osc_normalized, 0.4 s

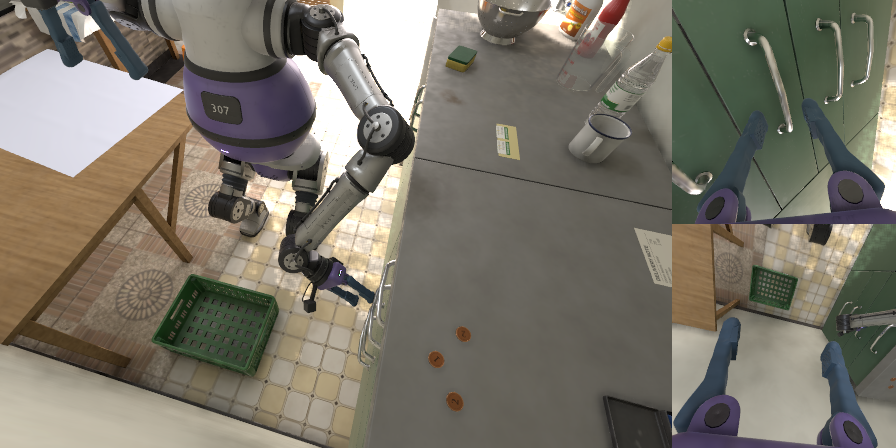R 444 28 540, 0 0 -100, 0 100 0, 100. L 513 490 64, 6 81 -58, 0 -58 -81, 45. Camera 802 478 790, -55 -12 -82, -26 97 3

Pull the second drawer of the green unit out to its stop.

[0.000, 0.000, 0.000, 0.000, 0.000, 0.000, -1.00, 0.019, 0.223, -0.161, 0.003, 0.003, 0.002, 0.10]
